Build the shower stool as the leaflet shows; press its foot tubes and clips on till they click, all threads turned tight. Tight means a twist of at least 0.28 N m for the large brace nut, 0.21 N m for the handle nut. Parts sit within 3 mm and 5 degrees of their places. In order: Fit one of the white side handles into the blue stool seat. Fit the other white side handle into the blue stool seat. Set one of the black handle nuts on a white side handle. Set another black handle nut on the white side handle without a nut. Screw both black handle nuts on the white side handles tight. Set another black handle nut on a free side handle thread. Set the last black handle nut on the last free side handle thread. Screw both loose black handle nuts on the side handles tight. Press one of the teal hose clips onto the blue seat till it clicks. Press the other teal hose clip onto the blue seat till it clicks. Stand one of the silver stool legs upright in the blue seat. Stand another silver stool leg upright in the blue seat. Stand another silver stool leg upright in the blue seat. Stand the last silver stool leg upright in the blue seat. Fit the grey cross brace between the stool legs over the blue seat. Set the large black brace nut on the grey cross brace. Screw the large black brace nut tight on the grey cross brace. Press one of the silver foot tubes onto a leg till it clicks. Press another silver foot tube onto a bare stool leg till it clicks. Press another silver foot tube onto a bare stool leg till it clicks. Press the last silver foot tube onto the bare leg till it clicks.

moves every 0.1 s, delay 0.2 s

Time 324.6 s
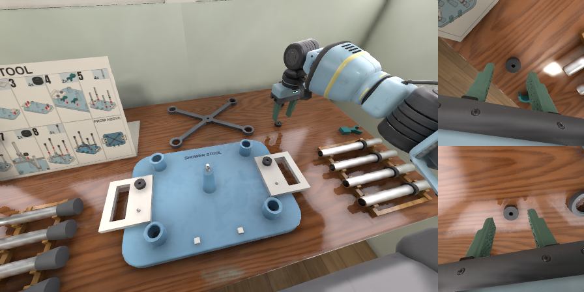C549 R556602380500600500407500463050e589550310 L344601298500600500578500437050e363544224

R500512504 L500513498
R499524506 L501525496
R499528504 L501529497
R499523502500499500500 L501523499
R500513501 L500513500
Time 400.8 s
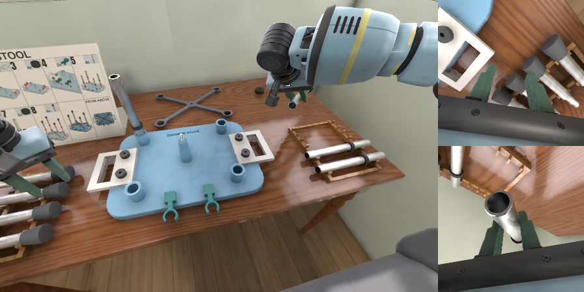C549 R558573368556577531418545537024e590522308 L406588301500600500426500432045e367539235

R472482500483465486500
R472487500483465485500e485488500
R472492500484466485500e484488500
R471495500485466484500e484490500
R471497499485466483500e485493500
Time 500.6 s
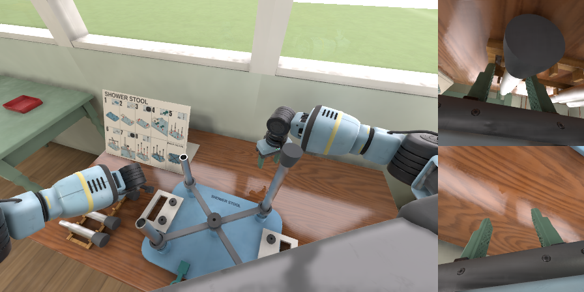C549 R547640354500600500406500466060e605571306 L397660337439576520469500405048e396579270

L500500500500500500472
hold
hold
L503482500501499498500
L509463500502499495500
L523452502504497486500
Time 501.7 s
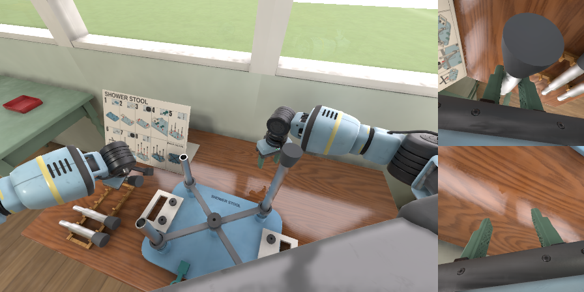C549 R547640354500600500406500466060e605571306 L414635337466591526479520404024e384567265

L550449501503493470500
L551448501502493470500
L551447501500493470500
L550447501498493470500e503494505
L550446501496494470500
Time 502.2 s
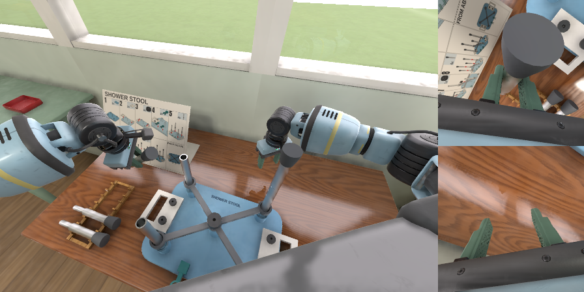C549 R547640354500600500406500466060e605571306 L440608338514594530506530405024e382563264

L549446501495494470500
L549446500494495470500
L547450499493496471500
L537467500494497477500
L526486500496498484500
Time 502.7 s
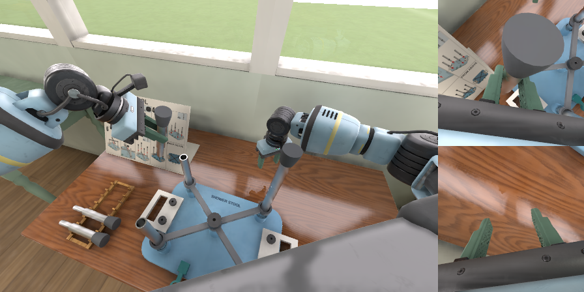C549 R547640354500600500406500466060e605571306 L467579338559576527528512405024e387563269

L513497500498499491500
L504500500
hold
hold
L500501499
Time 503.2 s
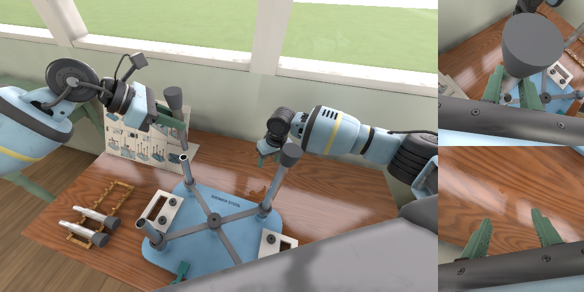C549 R547640354500600500406500466060e605571306 L476573338573564525532500405024e390566270

L499501496
L498502495
L498502495
L498502494
L498502494
L499502495
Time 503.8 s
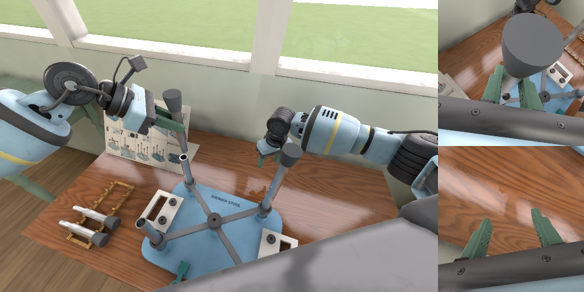C549 R547640354500600500406500466060e605571306 L475574336573564525532500405024e388567268

L499502495
L499503496
L499504498
L500505499
L500506500
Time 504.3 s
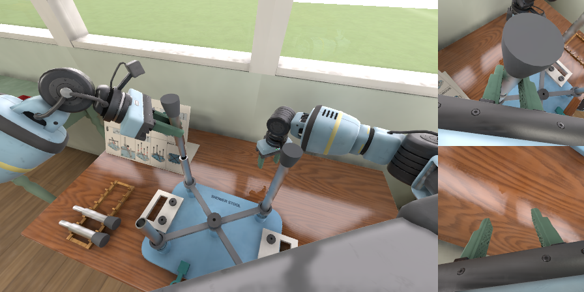C549 R547640354500600500406500466060e605571306 L475575333573564525532500405024e387568267

L500506500
L500505500
L500505500
L500506500
L500506500
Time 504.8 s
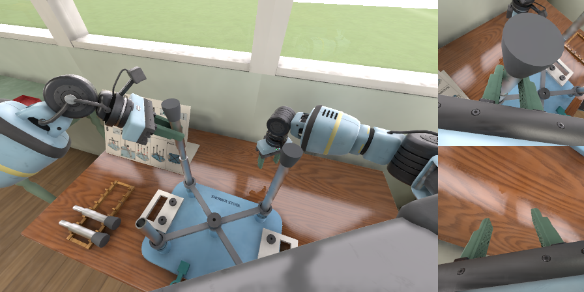C549 R547640354500600500406500466060e605571306 L475578333573564525532500405024e387569266

L500504500
hold
hold
hold
L500509500
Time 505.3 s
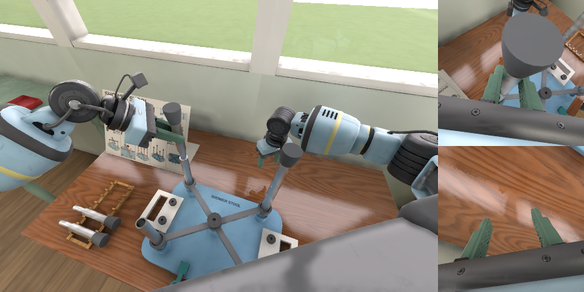C549 R547640354500600500406500466060e605571306 L475580333573564525532500405024e387570266

L500517500
L500521500
L500518500
L500516499
L500512500
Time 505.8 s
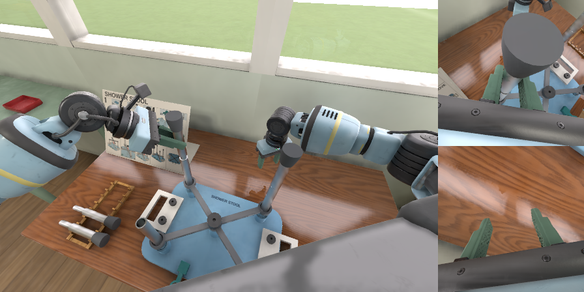C549 R547640354500600500406500466060e605571306 L475588333573564525532500405024e387574264

L500514500
L500517500
L500518500
hold
hold
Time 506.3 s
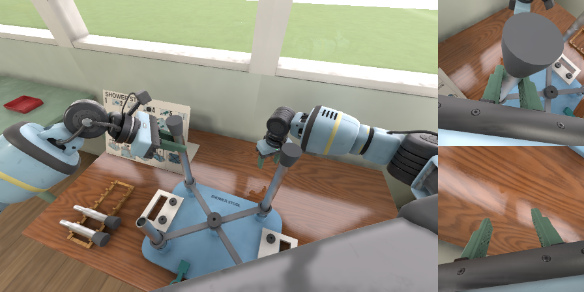C548 R547640354500600500406500466060e605571306 L474590334574562526532501405024e386576263

hold
L500508500
L500500500
L500498500
hold
hold
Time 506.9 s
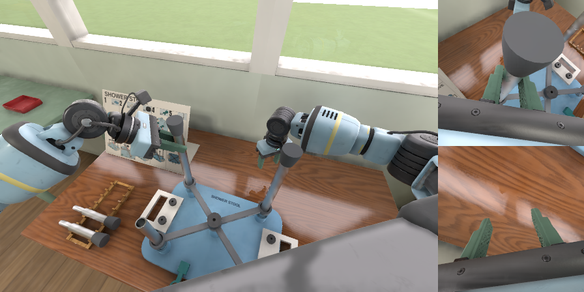C549 R547640353500600500406500466060e605571305 L475589333573563525532501405024e387575263

hold
hold
L500500500500500500500
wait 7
L500500500500500500528
hold
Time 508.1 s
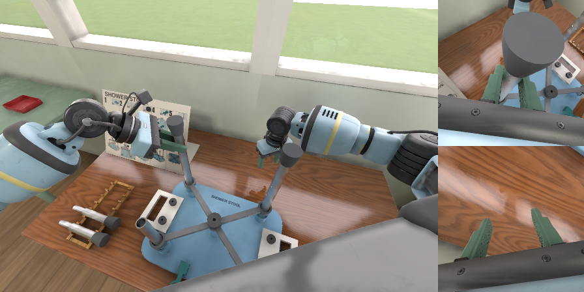C549 R547640354500600500406500466060e605571306 L475589333573563525532501405024e387575263

hold
hold
hold
L494492498499499501500
L485477495
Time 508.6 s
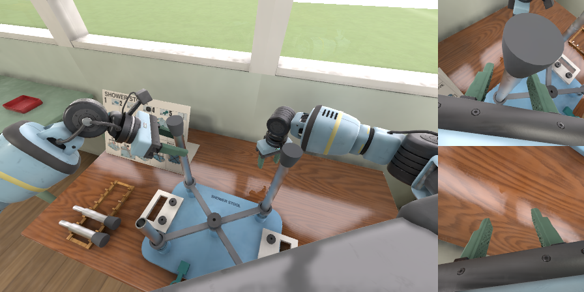C549 R547640354500600500406500466060e605571306 L475589333573563525532501405052e387575263

L471475490501500505500
L457488484503502512500
L450509481505503520500
L450528481507504525500
L451539481506505528500
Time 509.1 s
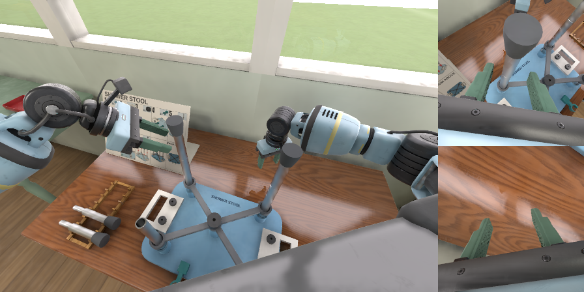C549 R547640354500600500406500466060e605571306 L460582328565571526531507405052e377567256

L450541481505505529497
L450540481504506529500
L450540480502507529500
L450540480501507530500
L450539480500507530500
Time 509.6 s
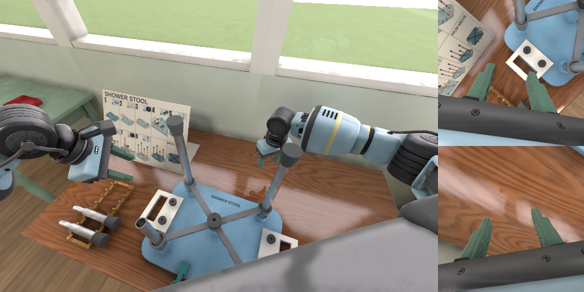C549 R547640354500600500406500466060e605571306 L434602318524592530512528405049e369565244

L450538480498507529500e494499487
L450537480496507529497
L450536480495506529500
L450536479494506528500
L451536479493506528500
